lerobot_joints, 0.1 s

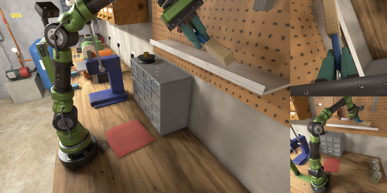R joints 2 10 -27 58 -31 89 -125, 428 -230 492, 46 -43 -78, -79 19 -58, 16. Camera 120 -578 595, 31 80 -52, 92 -39 -5
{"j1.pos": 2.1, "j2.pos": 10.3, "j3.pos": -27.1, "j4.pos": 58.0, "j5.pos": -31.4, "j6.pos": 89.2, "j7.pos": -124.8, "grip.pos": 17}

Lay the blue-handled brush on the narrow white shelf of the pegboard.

{"j1.pos": 3.9, "j2.pos": 17.9, "j3.pos": -26.6, "j4.pos": 50.4, "j5.pos": -30.7, "j6.pos": 89.6, "j7.pos": -128.6, "grip.pos": 0}
